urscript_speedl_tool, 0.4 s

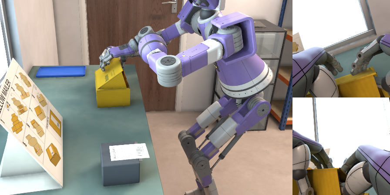R -160 532 1450, -18 45 -87, -77 -62 -16, 3, tips 14 39 123, 22 54 124, 5 58 124, -12 61 121. L -146 535 1411, -34 94 9, 89 29 34, 70, tips 15 -4 124, 21 -89 125, 4 -89 125, -13 -90 122. Base. Camera 1480, 1 44 90, 100 -2 0

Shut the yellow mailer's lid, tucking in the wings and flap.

speedl(in_tool([-0.009, -0.026, 0.007, 0.00, 0.00, 0.00]), a=5) # right
rq_move(255) # right
set_thumb([0.003, 0.002, -0.002]) # right
set_index([0.000, 0.000, 0.000]) # right
set_middle([0.000, -0.003, 0.001]) # right
set_ring([0.000, 0.000, 0.000]) # right
speedl(in_tool([-0.007, 0.034, 0.011, -0.25, 0.01, -0.04]), a=5) # left
rq_move(111) # left
set_thumb([0.000, 0.000, 0.000]) # left
set_index([0.000, 0.000, 0.000]) # left
set_middle([0.000, 0.000, 0.000]) # left
set_ring([0.000, 0.000, 0.000]) # left
set_base([0.000, 0.000, 0.000])
